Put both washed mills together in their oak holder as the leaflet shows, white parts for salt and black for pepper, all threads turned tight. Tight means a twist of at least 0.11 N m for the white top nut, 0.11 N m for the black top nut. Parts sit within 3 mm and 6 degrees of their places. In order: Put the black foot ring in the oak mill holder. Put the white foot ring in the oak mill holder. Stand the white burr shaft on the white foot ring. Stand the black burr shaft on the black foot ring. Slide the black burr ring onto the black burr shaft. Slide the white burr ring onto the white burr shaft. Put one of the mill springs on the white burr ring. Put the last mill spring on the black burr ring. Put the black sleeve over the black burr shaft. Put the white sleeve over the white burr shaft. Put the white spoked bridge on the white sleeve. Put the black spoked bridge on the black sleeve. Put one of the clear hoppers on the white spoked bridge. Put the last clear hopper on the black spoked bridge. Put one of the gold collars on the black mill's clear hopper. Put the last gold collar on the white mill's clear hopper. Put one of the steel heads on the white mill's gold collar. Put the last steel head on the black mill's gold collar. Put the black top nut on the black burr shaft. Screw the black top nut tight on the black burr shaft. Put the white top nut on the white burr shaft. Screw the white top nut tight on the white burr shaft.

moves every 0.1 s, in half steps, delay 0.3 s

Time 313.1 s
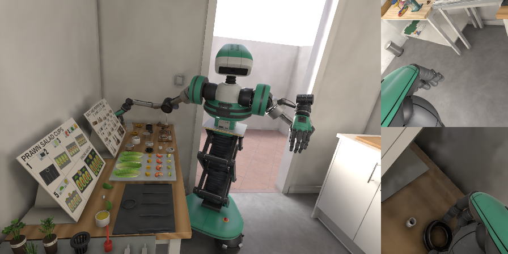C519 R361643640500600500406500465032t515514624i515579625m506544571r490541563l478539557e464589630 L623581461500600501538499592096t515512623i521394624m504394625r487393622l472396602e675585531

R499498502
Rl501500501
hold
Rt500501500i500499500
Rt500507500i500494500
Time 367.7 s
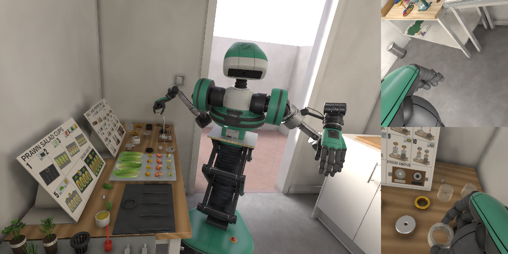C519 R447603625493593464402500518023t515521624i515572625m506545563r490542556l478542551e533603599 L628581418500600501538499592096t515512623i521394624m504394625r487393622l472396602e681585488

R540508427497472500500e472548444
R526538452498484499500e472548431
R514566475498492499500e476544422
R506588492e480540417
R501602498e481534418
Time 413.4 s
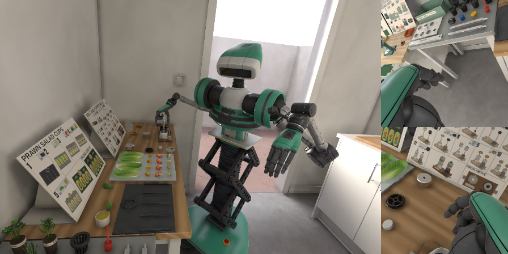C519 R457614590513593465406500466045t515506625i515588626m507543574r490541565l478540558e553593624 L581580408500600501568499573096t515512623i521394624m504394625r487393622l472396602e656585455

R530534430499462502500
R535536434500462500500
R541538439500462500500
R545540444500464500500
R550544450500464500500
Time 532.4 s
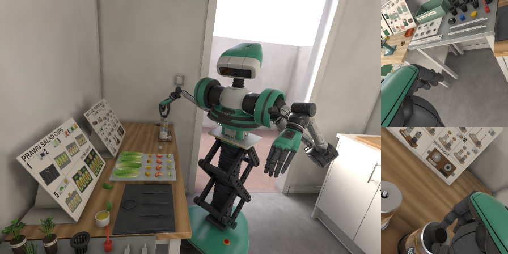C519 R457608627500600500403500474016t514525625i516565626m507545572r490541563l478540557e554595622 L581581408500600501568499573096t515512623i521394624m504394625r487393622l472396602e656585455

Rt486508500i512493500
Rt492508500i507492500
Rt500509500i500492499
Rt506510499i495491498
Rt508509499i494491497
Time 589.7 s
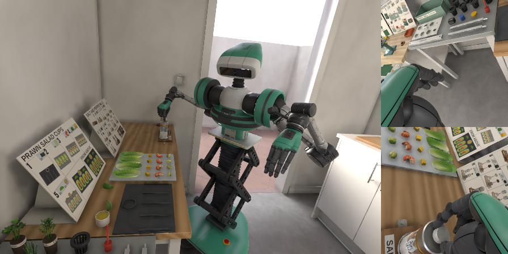C519 R462608600500600500450500413004t503533624i526559625m506544572r490541563l479540558e548590628 L581581408500600501568499573096t515512623i521394624m504394625r487393622l472396602e656585455

Rt510507498i494494498
Rt508508497i495493497
Rt507509498
Rt502498500i498503500
Rt501495500i500505500
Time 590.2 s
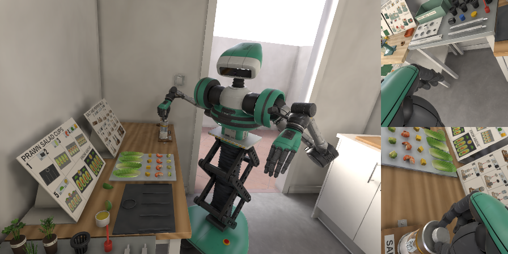C519 R462608600500600500450500413010t513529624i517563626m506544572r490541563l479540558e548590628 L581581408500600501568499573096t515512623i521394624m504394625r487393622l472396602e656585455

Rt499496499i502505500
Rt493498500i506502500
Rt487503500i511498500
Rt485507500i513494500
Rt490508500i510492500
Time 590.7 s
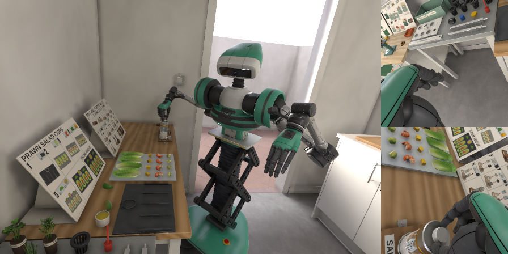C519 R462608600500600500450500413017t514525624i516568625m506544572r490541563l479540558e548590628 L581581408500600501568499573096t515512623i521394624m504394625r487393622l472396602e656585455

Rt498508499i503492499
Rt505509499i497491498
Rt508509499i494491498
Rt507505500i495494499
Rt507504500i496495499
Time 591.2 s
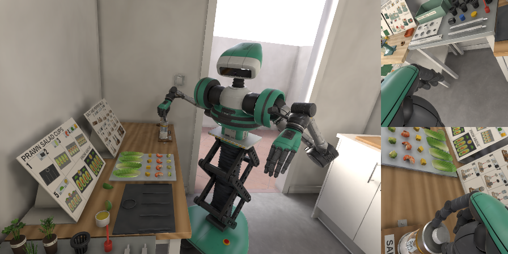C519 R462608600500600500450500413002t500535624i530558625m506544572r490541563l479540558e548590628 L581581408500600501568499573096t515512623i521394624m504394625r487393622l472396602e656585455

Rt508504500i496495498
Rt509504499i495496498
Rt510504498i494496497
Rt511505498i494495497
Rt510506498i494494498
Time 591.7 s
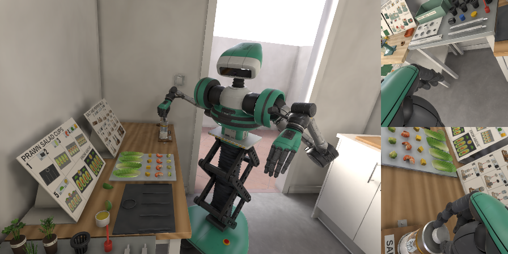C519 R462608600500600500450500413005t503533624i525560626m506544572r490541563l479540558e548590628 L581581408500600501568499573096t515512623i521394624m504394625r487393622l472396602e656585455

Rt509507498i495493498
Rt507508498
Rt503499500i498501500
Rt501496500i499504500
Rt500496500i500505500
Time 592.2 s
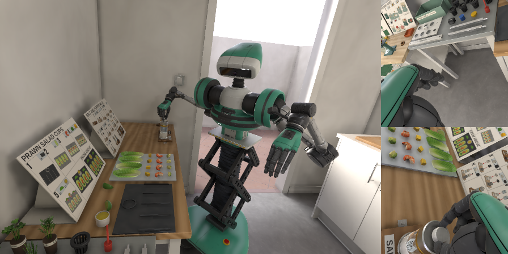C519 R462608600500600500450500413010t513529624i517563626m506544572r490541563l479540558e548590628 L581581408500600501568499573096t515512623i521394624m504394625r487393622l472396602e656585455

Rt496497500i504503500
Rt490501500i510500500
Rt486505500i514495500
Rt487508500i512493500
Rt494508499i505492499
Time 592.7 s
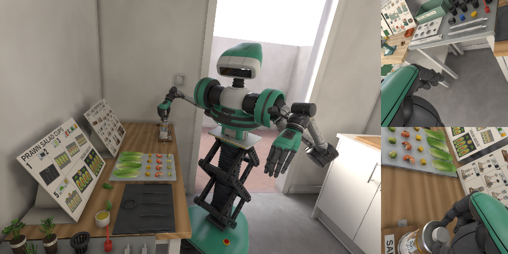C519 R462608600500600500450500413017t510525624i520568626m506544572r490541563l479540558e548590628 L581581408500600501568499573096t515512623i521394624m504394625r487393622l472396602e656585455

Rt502509499i498492498
Rt507510499i494491498
Rt508506500
Rt507504500i496495499
Rt508504499i496495498
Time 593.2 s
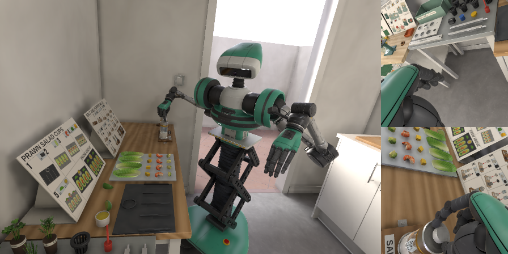C519 R462608600500600500450500413002t500535624i529558625m506544572r490541563l479540558e548590628 L581581408500600501568499573096t515512623i521394624m504394625r487393622l472396602e656585455

Rt508504499i495496498
Rt510504499i495496498
Rt510505499i494496498
Rt511506498i494495498
Rt509507498i494494498
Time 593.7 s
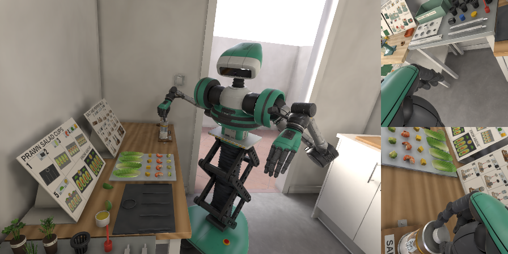C519 R462608600500600500450500413006t504532624i524560625m506544572r490541563l479540558e548590628 L581581408500600501568499573096t515512623i521394624m504394625r487393622l472396602e656585455

Rt508508498i496493498
Rt504500500i497501500
Rt502497499i499503499
Rt501495499i500505499
Rt498497500i502504500
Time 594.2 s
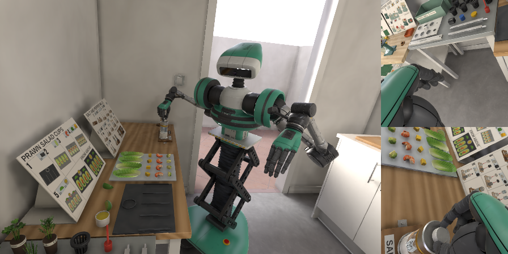C519 R462608600500600500450500413011t514529625i516564626m506544572r490541563l479540558e548590628 L581581408500600501568499573096t515512623i521394624m504394625r487393622l472396602e656585455

R500500500t492499500i507501500
Rt486504500i512496500
Rt486507500i513493500
Rt491508500i508493500
Rt499509500i501492500
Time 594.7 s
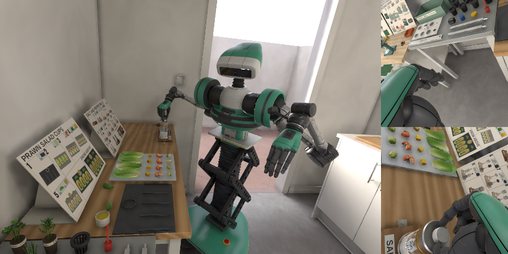C519 R462608600500600500450500413016t507526624i523567625m506544572r490541563l479540558e548590628 L581581408500600501568499573096t515512623i521394624m504394625r487393622l472396602e656585455

Rt506510499i496491498
Rt508509499i495491498
Rt508505500i496495499
Rt508504500i496495499
Rt508503499i495496498
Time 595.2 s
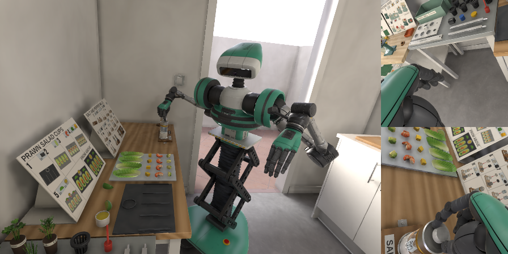C519 R462608600500600500450500413000t501536624i529558625m506544572r490541563l479540558e548590628 L581581408500600501568499573096t515512623i521394624m504394625r487393622l472396602e656585455

Rt509504498i494495497
Rt510504498i494495497
Rt510505498i494495497
Rt510507498i494494498
Rt509508498i495494498
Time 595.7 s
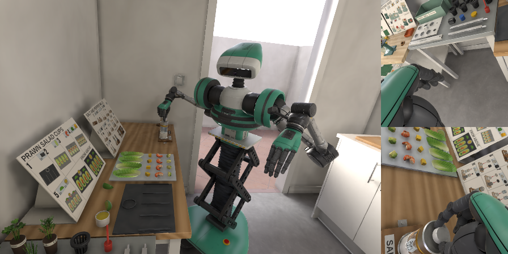C519 R462608600500600500450500413007t506531624i523561625m506544572r490541563l479540558e548590628 L581581408500600501568499573096t515512623i521394624m504394625r487393622l472396602e656585455

hold
Rt502498500i498502500
Rt500495500i499505500
Ri500505500
Rt494498500i505502500
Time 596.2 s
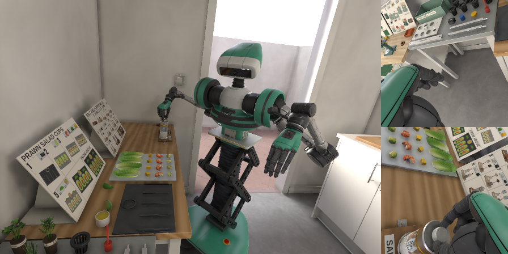C519 R462608600500600500450500413011t515529624i516564625m506544572r490541563l479540558e548590628 L581581408500600501568499573096t515512623i521394624m504394625r487393622l472396602e656585455

Rt489502500i511498500
Rt486506500i514494500
Rt489508500i510492500
Rt496508499i504492499
Rt503509499i497492498
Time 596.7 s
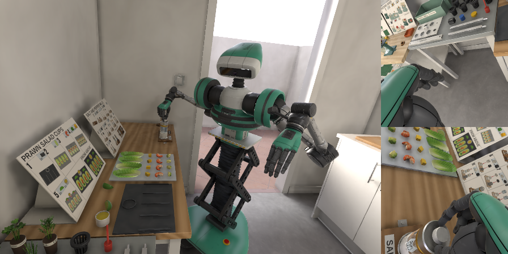C519 R462608600500600500450500413014t504527625i526566626m506544572r490541563l479540558e548590628 L581581408500600501568499573096t515512623i521394624m504394625r487393622l472396602e656585455

Rt507510499i495491498
Rt508505500i496494499
Ri496495499
Rt508504499i496496498
Rt509504499i495496498
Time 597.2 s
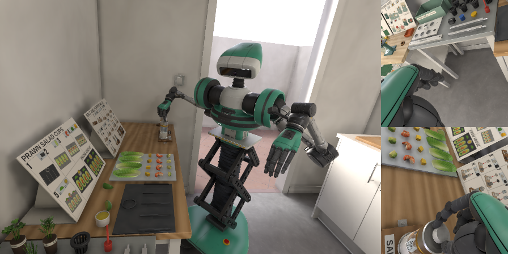C519 R462608600500600500450500413001t501535624i528558625m506544572r490541563l479540558e548590628 L581581408500600501568499573096t515512623i521394624m504394625r487393622l472396602e656585455

Rt509504499i494496498
Rt510505498i494495497
Rt510506498i494495498
Rt510507498i495494498
Ri496493498
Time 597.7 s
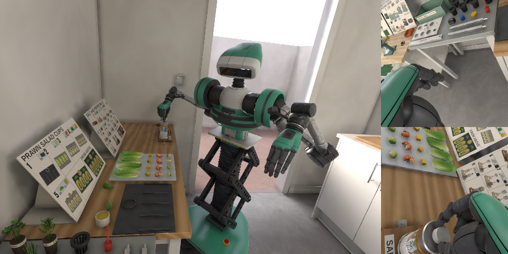C519 R462608600500600500450500413007t506531624i523561626m506544572r490541563l479540558e548590628 L581581408500600501568499573096t515512623i521394624m504394625r487393622l472396602e656585455

Rt503499500i497501500
Rt501497500i498504500
Rt500496500i499505500
Rt497497500i503503500
Rt491500500i509500500
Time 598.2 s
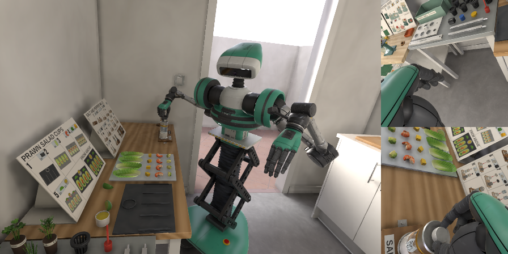C519 R462608600500600500450500413013t514527625i515565626m506544572r490541563l479540558e548590628 L581581408500600501568499573096t515512623i521394624m504394625r487393622l472396602e656585455

Rt486504500i513496500
Rt487507499i513493499
Rt493508499i507493499
Rt501509499i500492499
Rt506509500i495491499
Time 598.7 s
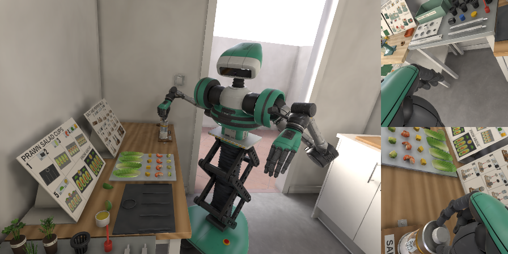C519 R462608600500600500450500413011t501528625i528564625m506544572r490541563l479540558e548590628 L581581408500600501568499573096t515512623i521394624m504394625r487393622l472396602e656585455

Rt507509499i494491498
Rt507505500i496494499
Rt508504499i496495498
Rt509503499i496496498
Rt509504499i494496498
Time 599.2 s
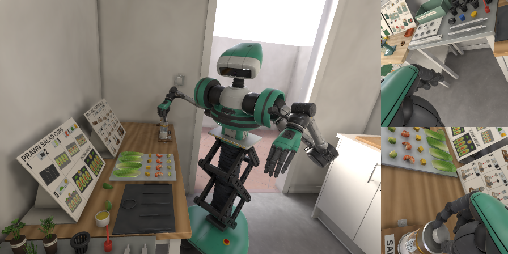C519 R462608600500600500450500413001t501535624i528558625m506544572r490541563l479540558e548590628 L581581408500600501568499573096t515512623i521394624m504394625r487393622l472396602e656585455

Rt510505499i494496498
Rt510506498i493495497
Rt510507498
Rt509508498i496493498
hold
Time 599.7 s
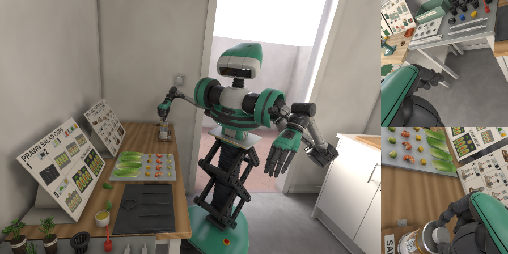C519 R462608600500600500450500413009t508530624i521563626m506544572r490541563l479540558e548590628 L581581408500600501568499573096t515512623i521394624m504394625r487393622l472396602e656585455

Rt502498499i498502500
Rt501495500i499505500
Rt499495500i501504500
Rt493498500i506502500
Rt487503500i511497500
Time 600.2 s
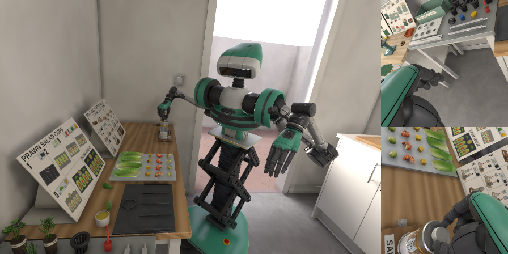C519 R462608600500600500450500413013t515527624i516566625m506544572r490541563l479540558e548590628 L581581408500600501568499573096t515512623i521394624m504394625r487393622l472396602e656585455

Rt485507500i513494500
Rt490508500i509493500
Rt498508499i503492499
Rt505509499i497491498
Rt508509499i495491498
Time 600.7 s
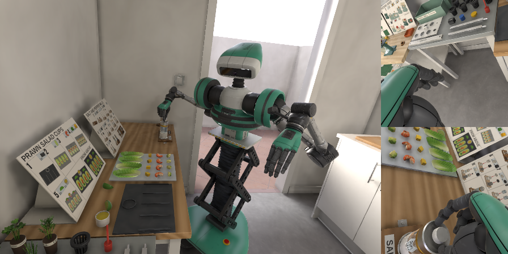C519 R462608600500600500450500413009t499530625i530563626m506544572r490541563l479540558e548590628 L581581408500600501568499573096t515512623i521394624m504394625r487393622l472396602e656585455

Rt508505500i496494499
Ri496495499
Rt508504500i495495498
Rt508504499i494496498
Rt510504498i494496497
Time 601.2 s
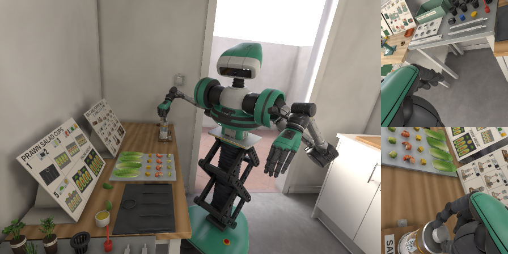C519 R462608600500600500450500413002t502535624i528558626m506544572r490541563l479540558e548590628 L581581408500600501568499573096t515512623i521394624m504394625r487393622l472396602e656585455

Rt511505498i494495497
Rt510506498i494494498
Rt509507498i495493498
Rt507508498i497493498
Rt503499500i498501500
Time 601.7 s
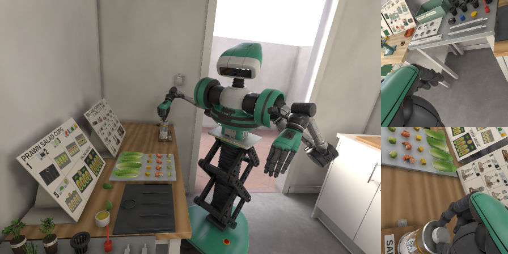C519 R462608600500600500450500413009t510530624i519563625m506544572r490541563l479540558e548590628 L581581408500600501568499573096t515512623i521394624m504394625r487393622l472396602e656585455

Rt501496500i499504500
Rt500496500i500505500
Rt496497499i504503499
Rt490501500i510500500
Rt485505500i513495500
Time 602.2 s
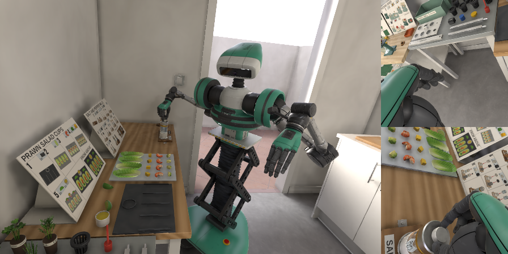C519 R462608600500600500450500413015t515526624i515567626m506544572r490541563l479540558e548590628 L581581408500600501568499573096t515512623i521394624m504394625r487393622l472396602e656585455

Rt487508500i512493500
Rt494508499i505492499
Rt503509499i499492499
Rt507509499i494491498
Rt508506500
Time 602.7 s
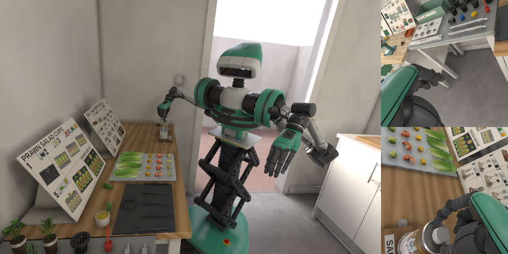C519 R462608600500600500450500413007t498532624i531561625m506544572r490541563l479540558e548590628 L581581408500600501568499573096t515512623i521394624m504394625r487393622l472396602e656585455

Rt507504500
Rt508504500i496495499
Rt508504499i495496498
Rt509504499i494496498
Rt510505498i494495497
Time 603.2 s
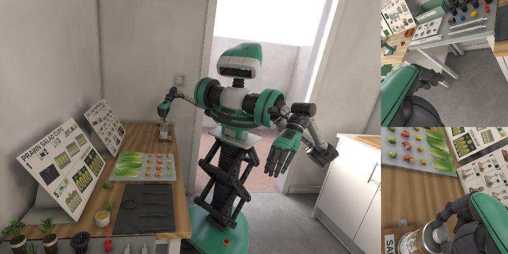C519 R462608600500600500450500413002t502534624i527558625m506544572r490541563l479540558e548590628 L581581408500600501568499573096t515512623i521394624m504394625r487393622l472396602e656585455

Rt511506498i495495498
Rt510507498i495494498
Rt508508498i496493498
Rt503500500i496501500
Rt502497500i498503500
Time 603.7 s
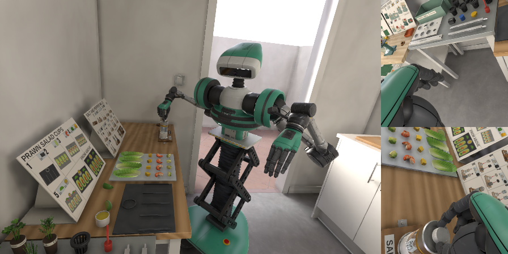C519 R462608600500600500450500413010t511529624i519563626m506544572r490541563l479540558e548590628 L581581408500600501568499573096t515512623i521394624m504394625r487393622l472396602e656585455

Rt501496500i499505500
Rt498497500i502504500
R500500500t492499500i508501500
Rt487504500i513497500
Rt486507499i513493499
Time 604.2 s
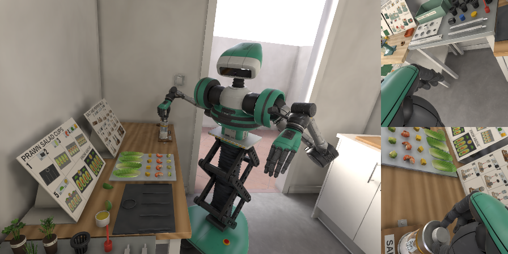C519 R462608600500600500450500413015t515526625i515567626m506544572r490541563l479540558e548590628 L581581408500600501568499573096t515512623i521394624m504394625r487393622l472396602e656585455

Rt492508499i508492499
Rt499508499i501492499
Rt506509500i496491499
Rt507509499i494491498
Rt508505500i496494499
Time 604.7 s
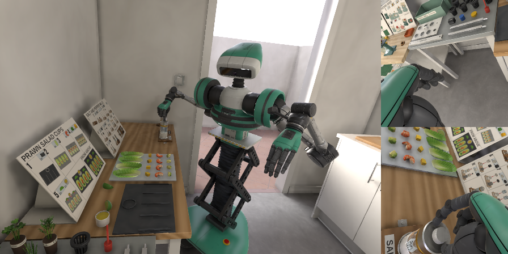C519 R462608600500600500450500413004t499533624i530560625m506544572r490541563l479540558e548590628 L581581408500600501568499573096t515512623i521394624m504394625r487393622l472396602e656585455

Ri496495498
Rt508504500i495496498
Rt509504499i494496498
Rt510504499i494496498
Rt511505498i494495498
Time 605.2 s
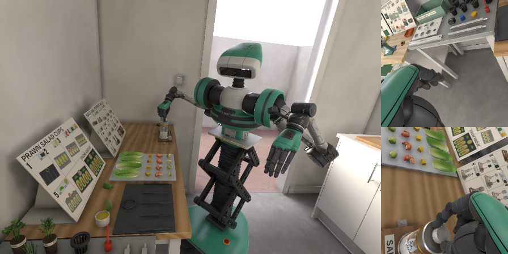C519 R462608600500600500450500413003t503534624i526559625m506544572r490541563l479540558e548590628 L581581408500600501568499573096t515512623i521394624m504394625r487393622l472396602e656585455

Rt511507498i495494498
Ri495493498
Rt507509498
Rt503499499i498502499
Rt501496499i499505499
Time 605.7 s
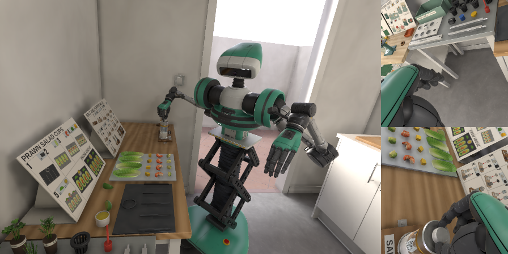C519 R462608600500600500450500413010t512529625i517563626m506544572r490541563l479540558e548590628 L581581408500600501568499573096t515512623i521394624m504394625r487393622l472396602e656585455

Rt500496499i501505499
Rt495498500i505503500
Rt489502500i511498500
Rt485506500i513494500
Rt489508500i511492500
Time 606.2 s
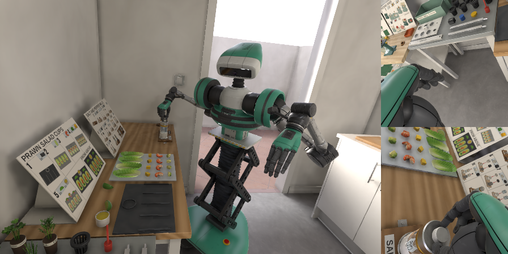C519 R462608600500600500450500413017t513525624i517568625m506544572r490541563l479540558e548590628 L581581408500600501568499573096t515512623i521394624m504394625r487393622l472396602e656585455

Rt496508500i504493500
Rt504509500i498492499
Rt507509499i494491498
Rt508505500
Ri496495499
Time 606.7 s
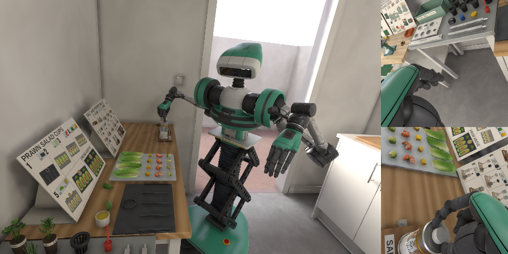C519 R462608600500600500450500413002t500534624i530559625m506544572r490541563l479540558e548590628 L581581408500600501568499573096t515512623i521394624m504394625r487393622l472396602e656585455

Rt508504499i496495498
Rt509504499i495496498
Rt510504499i494496498
Rt510505499i493495498
Rt510506498i494495498
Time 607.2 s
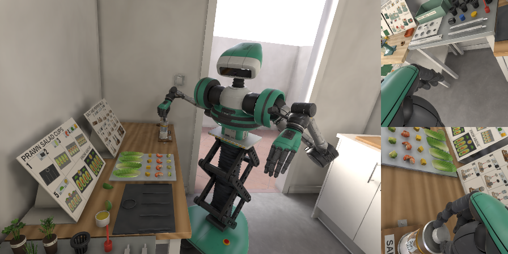C519 R462608600500600500450500413004t503533624i526559625m506544572r490541563l479540558e548590628 L581581408500600501568499573096t515512623i521394624m504394625r487393622l472396602e656585455

Rt510508498i495494498
hold
Rt504500500i497501500
Rt502497499i499504499
Rt501495499i499505499
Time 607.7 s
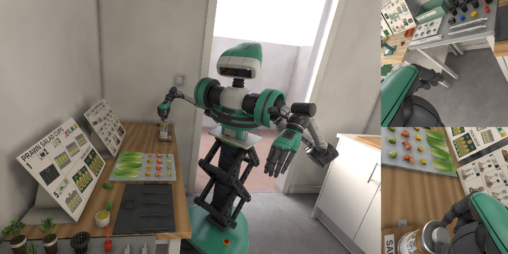C519 R462608600500600500450500413010t513529625i516563626m506544572r490541563l479540558e548590628 L581581408500600501568499573096t515512623i521394624m504394625r487393622l472396602e656585455

Rt497497500i503503500
Rt491500500i509500501
Rt486505500i513496500
Rt487508500i513493500
Rt493508500i507493500
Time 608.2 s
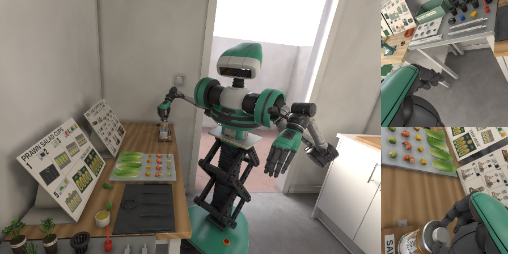C519 R462608600500600500450500413017t511525624i519568626m506544572r490541563l479540558e548590628 L581581408500600501568499573096t515512623i521394624m504394625r487393622l472396602e656585455

Rt501509499i500492499
Rt507509499i495490498
Rt507508499i494491498
Rt508505500i496495499
Rt508504500i496496498
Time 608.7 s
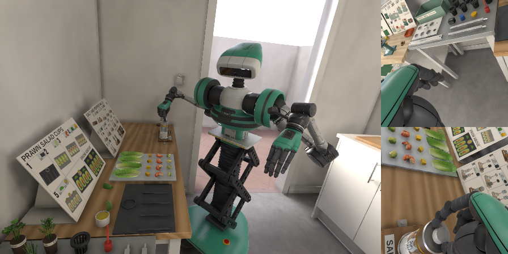C519 R462608600500600500450500413001t501535624i529558625m506544572r490541563l479540558e548590628 L581581408500600501568499573096t515512623i521394624m504394625r487393622l472396602e656585455

Rt509504500i495496498
Rt509504499i494496498
Rt511505498i494496498
Rt511506498i494495498
Rt511507498i495494498
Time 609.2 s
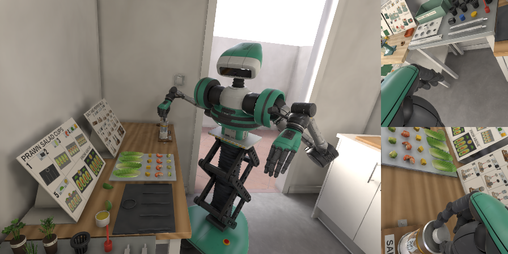C519 R462608600500600500450500413005t503533625i525560626m506544572r490541563l479540558e548590628 L581581408500600501568499573096t515512623i521394624m504394625r487393622l472396602e656585455

Rt509508498i495493498
hold
Rt503498499i498503499
Rt502495499i500505499
Rt500496500i501505500
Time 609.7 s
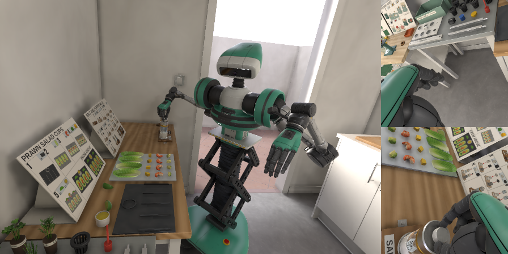C519 R462608600500600500450500413010t513529625i516564626m506544572r490541563l479540558e548590628 L581581408500600501568499573096t515512623i521394624m504394625r487393622l472396602e656585455

Rt494498500i506502500
Rt488503500i512497500
Rt486507500i514493500
Rt490508500i509492500
Rt497508500i502492499
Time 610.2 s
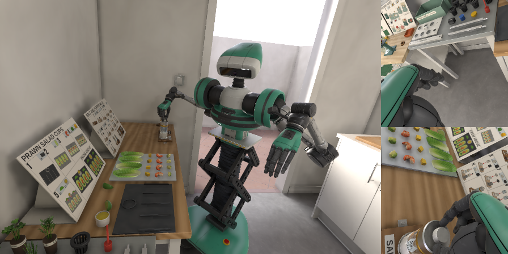C519 R462608600500600500450500413017t510525624i519568625m506544572r490541563l479540558e548590628 L581581408500600501568499573096t515512623i521394624m504394625r487393622l472396602e656585455

Rt504509499i496492498
Rt508509499i495491498
Rt508506500i496495499
Rt508504500
Rt508504499i495496498
